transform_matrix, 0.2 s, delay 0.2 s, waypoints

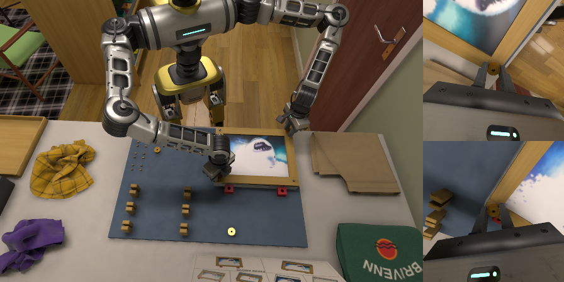R 455 -51 878, 0 0 -100, -37 93 0, 25. L 381 295 877, 0 -1 -100, -99 10 0, 26. Base. Camera 786 -208 1726, -48 19 -86, 37 93 0
right matrix: -0.929 -0.369 0.001 0.455 -0.369 0.929 0.000 -0.051 -0.001 -0.001 -1.000 0.878; gripper: 0.025
left matrix: -0.103 -0.995 -0.002 0.381 -0.995 0.103 -0.008 0.295 0.008 0.001 -1.000 0.877; gripper: 0.026
base: 0.000 0.000 0.000

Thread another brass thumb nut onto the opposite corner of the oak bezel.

right matrix: -0.885 0.465 -0.005 0.455 0.465 0.885 -0.001 -0.052 0.004 -0.003 -1.000 0.876; gripper: 0.019
left matrix: -0.817 -0.577 -0.007 0.381 -0.577 0.817 -0.004 0.295 0.008 0.001 -1.000 0.876; gripper: 0.019
